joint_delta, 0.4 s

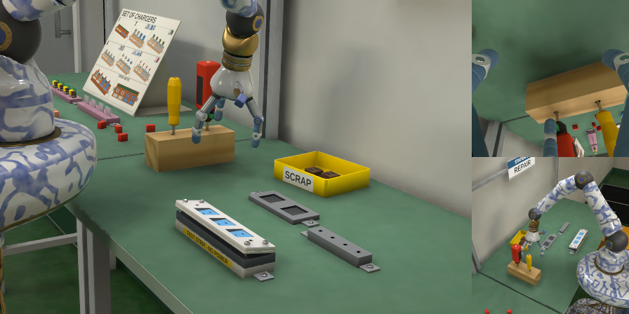R joints 53 44 39 105 -18 39 -114, 506 -118 97, 10 24 -96, -28 94 21, 126, tips 0 -71 147, 61 36 146, -62 36 147. Torso joints 589. Base. Camera -674 -937 467, 80 53 -28, 56 -83 3

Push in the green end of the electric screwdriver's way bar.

R477502496498499493520501t500500500i500500500m500500500
